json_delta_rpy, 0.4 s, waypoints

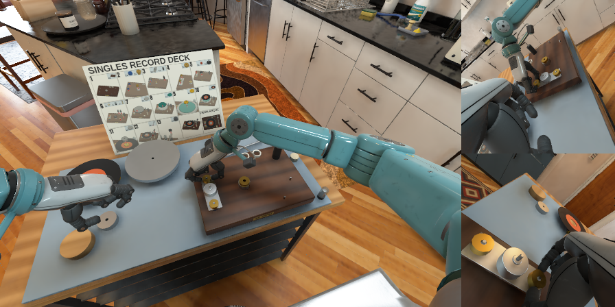R 486 -60 58, 0 0 -100, 16 99 0, 15, tips 17 26 107, 18 67 107, 6 44 63. L 387 151 174, 1 0 -100, -42 91 0, 19, tips 17 -23 106, 17 -70 108, 6 -44 74. Base. Head -18 49. Camera 142 -24 561, 63 -20 -75, -30 -95 0

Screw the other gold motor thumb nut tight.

{"right": {"position": {"x": -1.0, "y": 1.8, "z": 0.4}, "rotation": {"roll": 0.2, "pitch": -0.1, "yaw": 40.8}, "grip": 0.10, "thumb": {"thumb_x": 0.5, "thumb_y": 3.8, "thumb_z": 0.0}, "index": {"index_x": -0.5, "index_y": -2.8, "index_z": 1.0}, "middle": {"middle_x": 0.0, "middle_y": -1.0, "middle_z": 12.0}}, "left": {"position": {"x": -0.1, "y": 0.3, "z": 0.0}, "rotation": {"roll": 0.0, "pitch": 0.0, "yaw": -0.4}, "grip": 0.19, "thumb": {"thumb_x": 0.9, "thumb_y": -0.9, "thumb_z": 0.0}, "index": {"index_x": 1.0, "index_y": 0.8, "index_z": 0.0}, "middle": {"middle_x": 0.0, "middle_y": 0.2, "middle_z": -0.8}}, "base": {"forward": 0.1, "left": 0.2, "turn_left": 0.0}}
